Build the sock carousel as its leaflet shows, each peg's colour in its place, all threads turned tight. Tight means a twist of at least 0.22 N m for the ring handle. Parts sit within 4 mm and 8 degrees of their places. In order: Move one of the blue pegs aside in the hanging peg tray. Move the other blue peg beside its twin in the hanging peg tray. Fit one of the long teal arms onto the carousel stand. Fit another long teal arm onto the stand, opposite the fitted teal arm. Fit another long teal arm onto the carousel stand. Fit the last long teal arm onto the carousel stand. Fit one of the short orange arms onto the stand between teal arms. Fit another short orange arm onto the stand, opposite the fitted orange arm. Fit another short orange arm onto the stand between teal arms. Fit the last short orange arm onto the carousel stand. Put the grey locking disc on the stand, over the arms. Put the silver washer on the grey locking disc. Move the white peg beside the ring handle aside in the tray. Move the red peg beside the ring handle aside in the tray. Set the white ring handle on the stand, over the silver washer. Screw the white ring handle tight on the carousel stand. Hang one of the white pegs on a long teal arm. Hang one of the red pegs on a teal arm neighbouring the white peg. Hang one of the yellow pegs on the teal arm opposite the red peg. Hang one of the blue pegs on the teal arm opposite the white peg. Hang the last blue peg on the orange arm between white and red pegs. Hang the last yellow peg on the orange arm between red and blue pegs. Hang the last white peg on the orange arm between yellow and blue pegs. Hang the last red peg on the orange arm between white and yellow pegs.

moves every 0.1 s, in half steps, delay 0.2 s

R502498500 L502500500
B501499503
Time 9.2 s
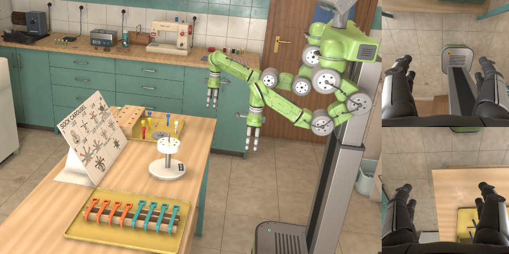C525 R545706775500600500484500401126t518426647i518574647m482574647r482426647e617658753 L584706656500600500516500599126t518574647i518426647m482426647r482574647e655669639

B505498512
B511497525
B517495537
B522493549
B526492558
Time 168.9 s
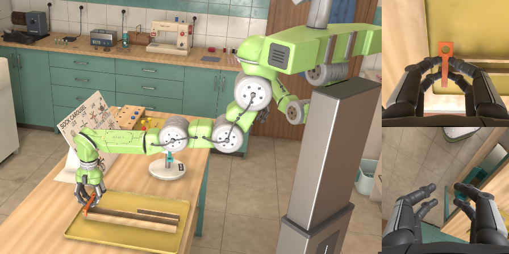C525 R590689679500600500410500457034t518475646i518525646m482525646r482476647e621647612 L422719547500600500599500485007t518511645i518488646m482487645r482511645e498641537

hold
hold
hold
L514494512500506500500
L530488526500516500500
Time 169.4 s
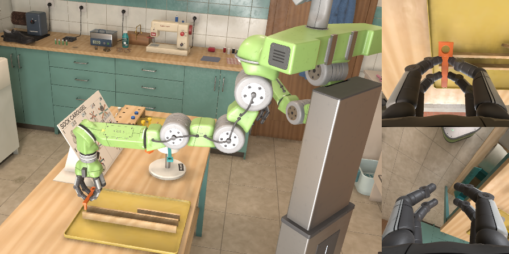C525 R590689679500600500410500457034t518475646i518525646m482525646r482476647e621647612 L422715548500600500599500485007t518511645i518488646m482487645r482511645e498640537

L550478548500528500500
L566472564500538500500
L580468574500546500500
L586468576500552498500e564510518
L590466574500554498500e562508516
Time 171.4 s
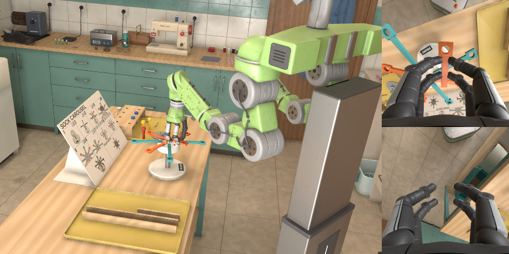C525 R590689680500600500410500457034t518475646i518525646m482525646r482476647e621646612 L500688616501600500446500416007t518511645i518488646m482488645r482511645e540642553

L508506504500508500500
L502502498502502500500
hold
hold
hold
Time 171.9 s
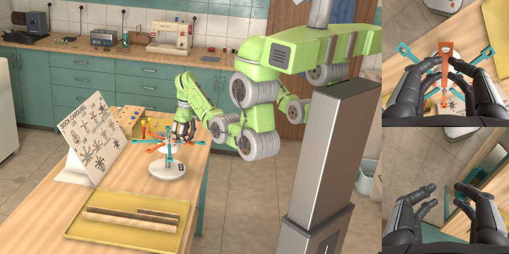C525 R590689680500600500410500457034t518475646i518525646m482525646r482476647e621646612 L505690620501600500436501423007t518511645i518488646m482488645r482511645e541643553

hold
hold
L498500498
hold
L500498496
hold
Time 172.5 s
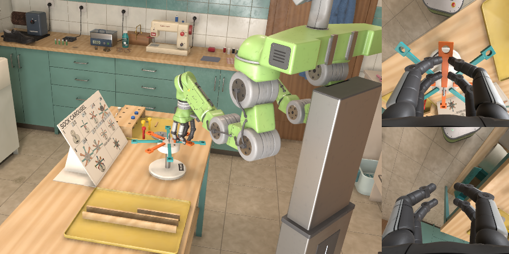C525 R590689680500600500410500457034t518475646i518525646m482525646r482476647e621646612 L504690620501600500436501423007t518511645i518488646m482488645r482511645e540643554

hold
L500510500
L498520502
L500522500498500500500
L500518498
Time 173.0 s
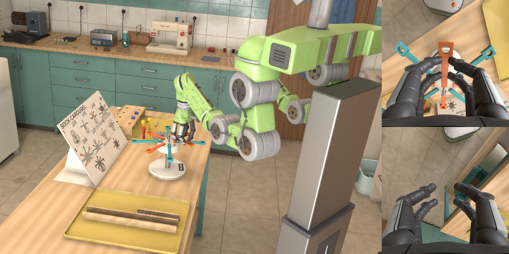C525 R590689680500600500410500457034t518475646i518525646m482525646r482476647e621646612 L504692620501600500436501423007t518511645i518488646m482488645r482511645e540644554

hold
hold
hold
hold
L500508498
L500516498
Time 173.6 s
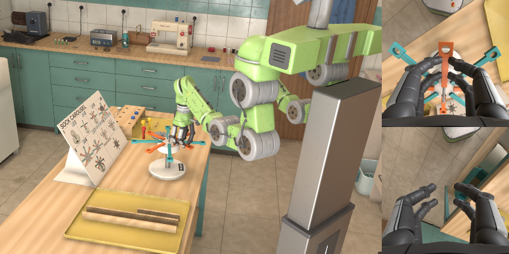C525 R590689680500600500410500457034t518475646i518525646m482525646r482476647e621646612 L504694620501600499436500423007t518511645i518488646m482487645r482511645e540645554

L500520498
L500520498
hold
L500504498
hold
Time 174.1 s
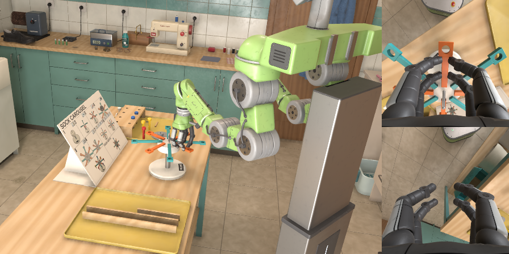C525 R590689680500600500410500457034t518475646i518525646m482525646r482476647e621646612 L504699620501600499436500423007t518511645i518488646m482487645r482511645e540647554

hold
Lt500479488i500535478m500533480r500469481
Lt500492497i500513494m500513495r500488495
Lt500501500i500500501m500500501r500500501
Lt500501500i500499500m500499500r500501500
Lt500501500i500499500m500499500r500501500
Lt500501499i500498499m500498499r500501499
Lt500503499i500497499m500497499r500503499
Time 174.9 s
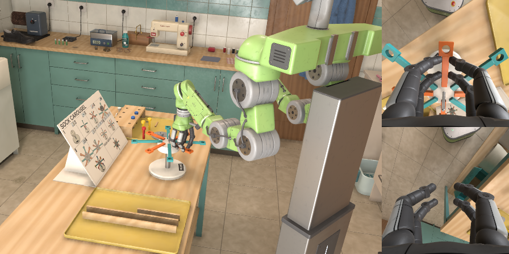C525 R590689680500600500410500457034t518475646i518525646m482525646r482476647e621646612 L504699620501600499436500423012t518514646i518486647m482485646r482513646e541648554

Li500497499
Lr500503500
Lt500502501i500497501m500499501r500503501
L502494498m500499501r500503501
L502474498t500502501m500499501
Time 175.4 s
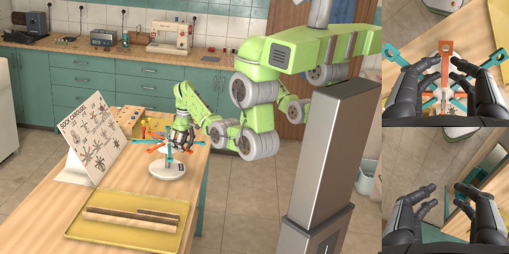C525 R590689680500600500410500457034t518475646i518525646m482525646r482476647e621646612 L504699620501600499436500423019t518517645i518482646m482482645r482516646e541648554

L504454502500502500500
L522454520500510500500t500501501m500499500r500501500
L538466536500514502500
L530482530500512502500
L514492512
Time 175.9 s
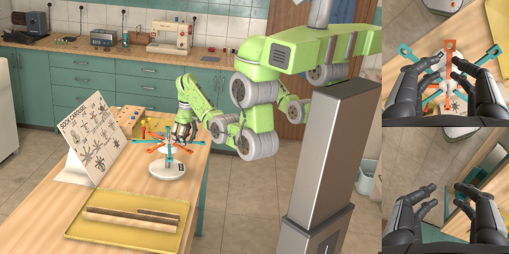C525 R590689679500600500410500457034t518475646i518525646m482525646r482476647e621646612 L508690624501600499432500427022t518519647i518481647m482481646r482519646e541643556

hold
hold
hold
hold
L500500496
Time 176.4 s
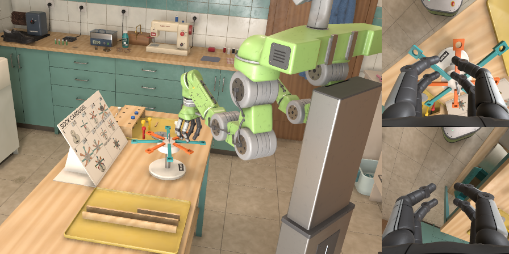C525 R590689680500600500410500457034t518475646i518525646m482525646r482476647e621646612 L510689626500600499430500428022t518519647i518481647m482481646r482519646e541642557

hold
hold
hold
B500499501
B499496505
B498492510
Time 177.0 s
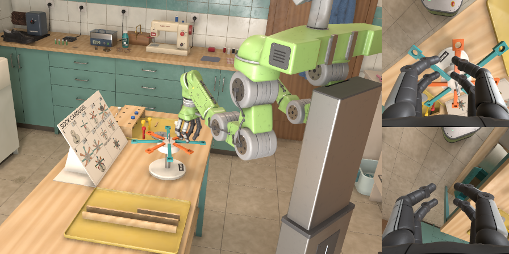C525 R590689680500600500410500457034t518475646i518525646m482525646r482476647e621646612 L510690626500600499430500428022t518519647i518481647m482481646r482519646e541642557

L502498498 B498488516
B497485522
B496481528
B495476533
B495472538
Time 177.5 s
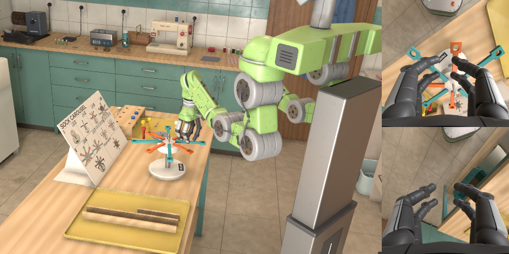C525 R588689681500600500412500452034t518475646i518525646m482525646r482476647e623646616 L510690623500600500434500425022t518519647i518481647m482481646r482519646e547642556

B494469544
B494466548
B493462553
B493458558
B492456562
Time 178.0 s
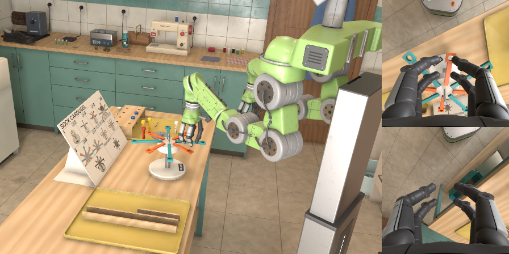C525 R581689685500600500420500439034t518475646i518525646m482525646r482476647e626646627 L513690616501600500447500415022t518519647i518481647m482481646r482519646e560642556

B492453566
B492450569
B492447573
B492445576
B491444579
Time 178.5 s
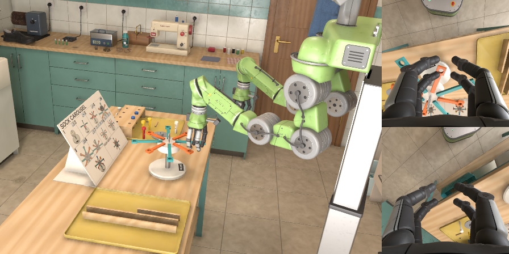C525 R569689690500600500437500422034t518475646i518525646m482525646r482476647e626646644 L520689606501600500468500405022t518519647i518481647m482481646r482519646e580642559

B491442581
B491440584
B491439585
B491438587
B491437587
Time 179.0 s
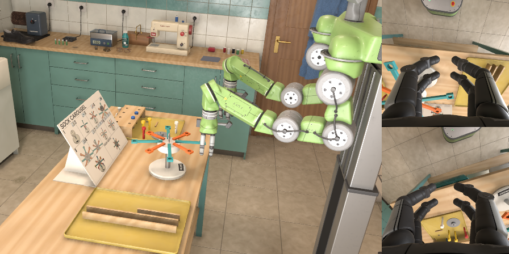C525 R554689691500600500463500407034t518475646i518525646m482525646r482476647e621646665 L531689596501600500498500400022t518519647i518481647m482481646r482519646e603642569

B491437587
B491436589
B491437588
B491437588
B491437587
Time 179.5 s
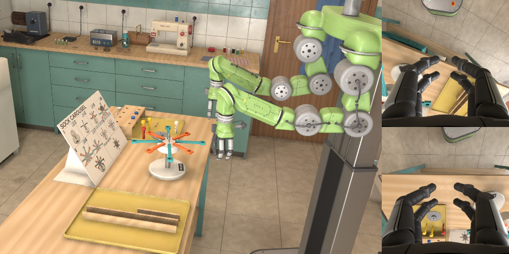C525 R537689687500600500495500400034t518475646i518525646m482525646r482476647e610646684 L546689590501600500530500405022t518519647i518481647m482481646r482519646e623642588

B491438587
B491440584
B491441582
B491442580
B491445577
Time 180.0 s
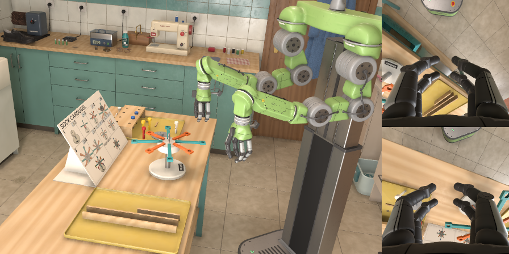C525 R523689678500600500526500403034t518475646i518525646m482525646r482476647e593646698 L562689589501600500558500419022t518519647i518481647m482481646r482519646e635642611

B491447574
B492449572
B492452567
B493454564
B493457559
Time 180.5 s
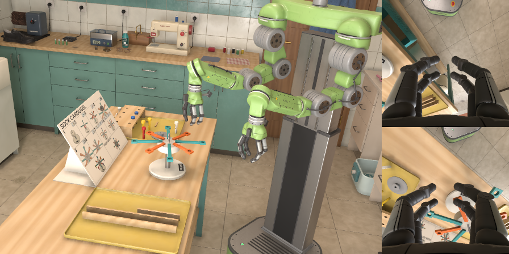C525 R513689667500600500552500414034t518475646i518525646m482525646r482476647e576646705 L575689592500600500578500438022t518519647i518481647m482481646r482519646e640642632

B493460556
B493464550
B494467546
B495471541
B495475536
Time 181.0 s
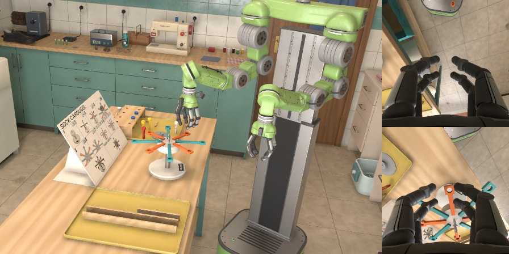C525 R508689658500600500568500427034t518475646i518525646m482525646r482476647e562646708 L584690597500600500589500455022t518519647i518481647m482481646r482519646e639642649

B496479530
B496483524
B497487519
B498490513
B499494508
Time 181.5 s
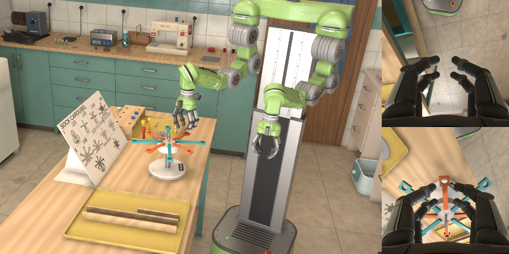C525 R506689651500600500576500435034t518475646i518525646m482525646r482476647e555646708 L589690600500600501594500466022t518519647i518481647m482481646r482519646e638642657

hold
hold
hold
R490500514500504500500t500499500i500501500m500501500r500498500
R474500532500508500500e492514506 Le500498498
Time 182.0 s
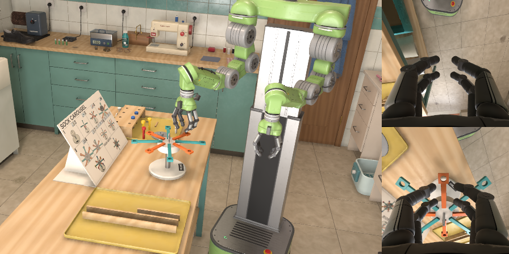C525 R506689650500600500577500437034t518475646i518525646m482525646r482476647e554646708 L589690601500600501595500468022t518519647i518481647m482481646r482519646e637642659

R452504558500514500500
R436504578500518500500
R432506594500522500500
R434508602500522502500
R442516606502522502500
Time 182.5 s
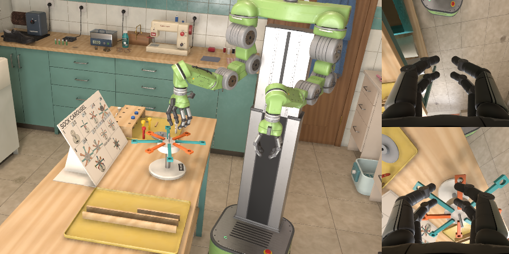C525 R495690663501600499570499428035t518474646i518525646m482525646r482474647e552649711 L590690601500600501595500468022t518519647i518481647m482481646r482519646e638642659

R450524606502524502500
R458542604502522502500
R466560598502520502500
R474574594502518502500
R480580592502518502500
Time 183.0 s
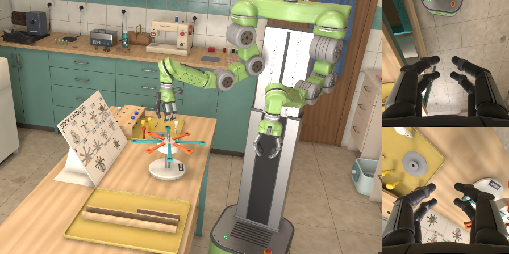C525 R481698691500600499554499416035t518474646i518525646m482525646r482474647e551655718 L590690601500600501595500468022t518519647i518481647m482481646r482519646e638642659

R488580588502518502500
R492574582500516502500
R496556564500512502500
R498536542502508502500
R500518520
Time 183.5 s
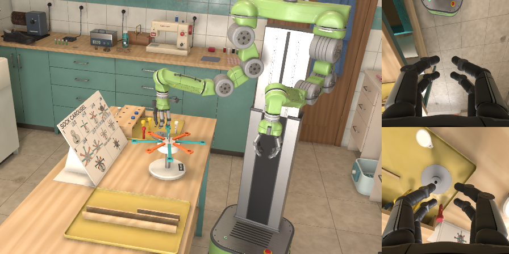C525 R476718713501600499540499408035t518474646i518525646m482525646r482474647e552663722 L589690601500600501595500468022t518519647i518481647m482481646r482519646e638642659

R502504506
hold
hold
R502518498e502494500
R500540496
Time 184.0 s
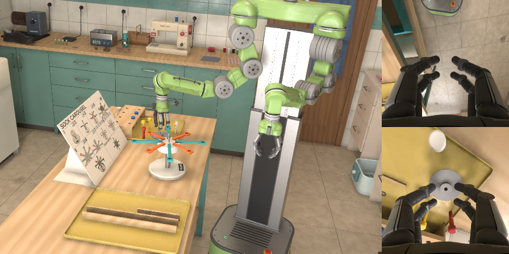C525 R476722717500600500538500407035t518474646i518525646m482525646r482474647e553664722 L589690601500600501595500468022t518519647i518481647m482481646r482519646e637642659

R500548496
R502544498500500502500
R502524500
R502508500
hold
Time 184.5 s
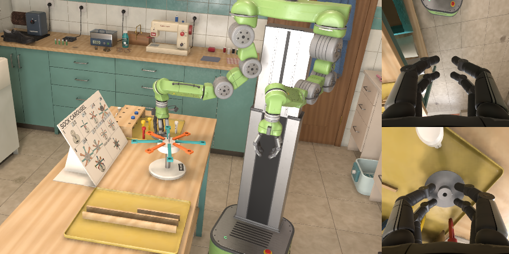C525 R476732716500600500538500407035t518474646i518525646m482525646r482474646e552666722 L589690601500600501595500468022t518519647i518481647m482481646r482519646e638642659

hold
Rt500502500i500498500m500498500r500502500
Rt500508500i500493500m500493500r500508500
Rt500512500i500489500m500489500r500512500
Rt500510500i500489500m500490500r500512500
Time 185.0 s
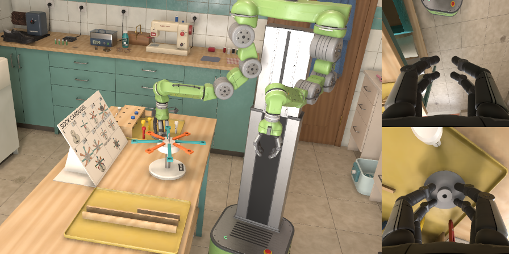C525 R476732716499600500538501407031t518477646i518524646m482524646r482475646e552666722 L590690601500600501595500468022t518519647i518481647m482481646r482519646e638642659

Rt500503499i500496499m500496499r500504499
Rt500506498i500491497m500491497r500509497
Rt500508497i500489496m500489496r500511496
R504498500
R502490502
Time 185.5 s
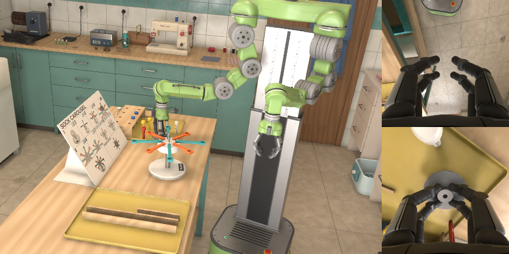C525 R476732716500600500538501407007t518489645i518512645m482511644r482488645e553666722 L589690601500600501595500468022t518519647i518481647m482481646r482519646e638642659

R502468502
R502448502
R502458500
hold
hold
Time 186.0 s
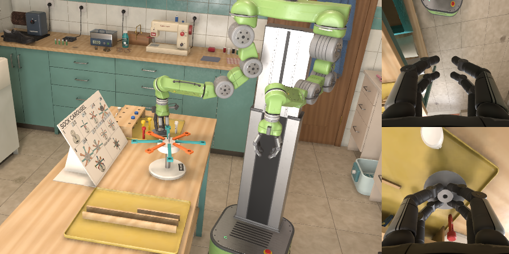C525 R476725716499600500538501407006t518489645i518511645m482510644r482488645e553664722 L589690601500600501595500468022t518519647i518481647m482481646r482519646e638642659

hold
R502486492
R504470478500498500500
R506448460500496500500
R508430444500494500500
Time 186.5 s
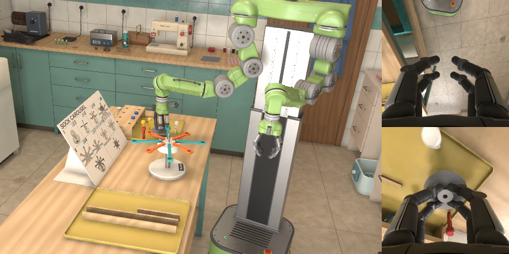C525 R476722714500600500538500408006t518489645i518511645m482510644r482488645e553663722 L589690601500600501595500468022t518519647i518481647m482481646r482519646e638642659

R510418434500494500500
R510412428500494500500
R512412424498492500500
R512416422498492498500
R514428416500492498500
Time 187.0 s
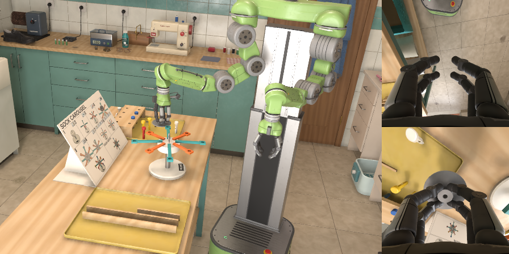C525 R478701696499600501544501410006t518489645i518511645m482510644r482488645e551654718 L589690601500600501595500468022t518519647i518481647m482481646r482519646e638642659

R514440406500492500500
R518456398498492500500
R518464392498490500500
R520468390498490500500
R522470388498492500500
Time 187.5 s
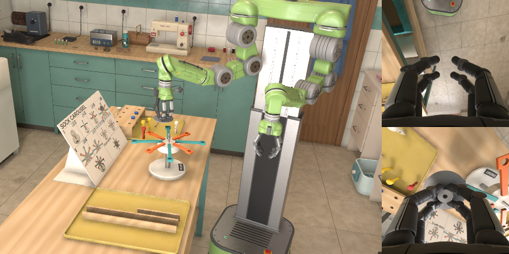C525 R481687671499600501550501414006t518489645i518511645m482510644r482488645e545644710 L589690601500600500595500468022t518519647i518481647m482481646r482519646e638642659

R524476390498492500500
R528480392498492500500
R530488402498492500500
R528494416498494500500e488496450 Le498498498
R520500442498496500500
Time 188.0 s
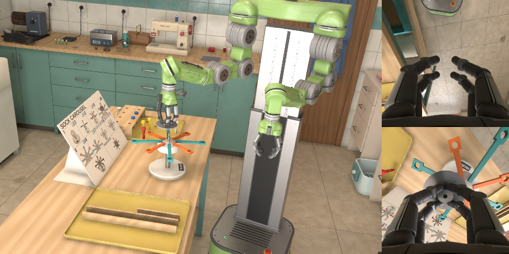C525 R487682642499600501557501418006t518489645i518511645m482510644r482488645e540637696 L589690600500600500595500468022t518519647i518481647m482481646r482519646e638642659

R514502468
R508500488498498502500
R504500498
hold
hold
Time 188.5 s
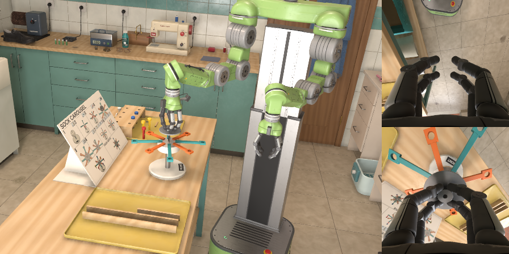C525 R490683633498600501559501419006t518489645i518511645m482510644r482488645e540638690 L590690601500600500595500468022t518519647i518481647m482481646r482519646e638641659

R500502502
R500504502
R500508502
R500512502
R500512502
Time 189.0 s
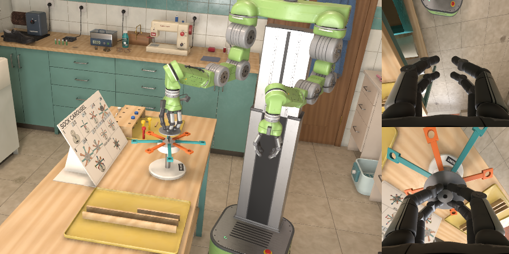C525 R490684633498600500559501419006t518489645i518511645m482510644r482488645e539639690 L589690600500600501595500468022t518519647i518481647m482481646r482519646e638641659

R502510502
R502506502
R502504502
hold
hold
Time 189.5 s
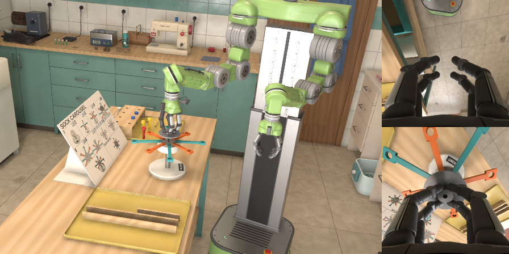C525 R489687633498600500559501419006t518489645i518511645m482510644r482488645e539640691 L589690601500600501595500468022t518519647i518481647m482481646r482519646e638641659

hold
R504502502
R504508502
R502516502
R502522502
R502524502
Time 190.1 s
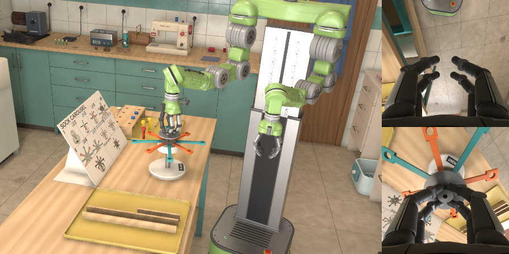C525 R489688633498600500559501419006t518489645i518511645m482510644r482488645e540641691 L589690601500600501595500468022t518519647i518481647m482481646r482519646e638641659

R502524502
R502518502
R502512502
hold
hold
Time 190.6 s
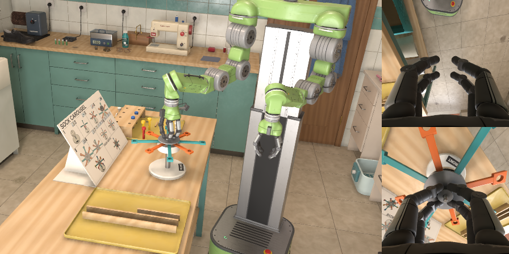C525 R489694633498600500559501419006t518489645i518511645m482510644r482488645e540644691 L589690600500600501595500468022t518519647i518481647m482481646r482519646e638641659

hold
Rt500502499i500496498m500497499r500504498
Rt500501500i500499500m500499500r500501500
Rt500499500i500501500m500501500r500499500
Rt500498500i500502500m500502500r500498500
Rt500497500i500502500m500502500r500498500
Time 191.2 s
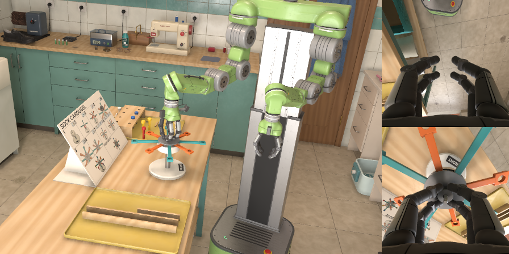C525 R489695633498600500559501419007t519489645i518512645m482511645r482487645e540644691 L589690601500600501595500468022t518519647i518481647m482481646r482519646e638641659

Rt500497500i500503500m500503500r500497500
Rt500490501i500511501m500511501r500491501
Rt500489501i500514501m500513501r500490501
Rm500510501r500491501
Rt500495501i500509502m500505501
